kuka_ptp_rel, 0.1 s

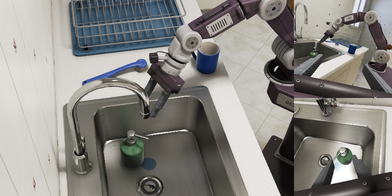R joints 35 27 87 15 34 155, 527 -468 973, 52 -19 -83, -34 -94 1, 49. L joints 19 43 77 66 113 53, 432 85 1076, -22 -97 -13, -98 22 0, 110. Torso joints 556. Camera 1254 36 1995, -55 -38 -74, -57 82 0

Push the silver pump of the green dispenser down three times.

R: PTP_REL {A1 0.82, A2 -3.89, A3 4.22, A4 0.91, A5 -0.22, A6 -1.48}
R: GRIP(84.3)
L: PTP_REL {A1 -0.01, A2 0.04, A3 -0.06, A4 0.01, A5 0.00, A6 0.03}
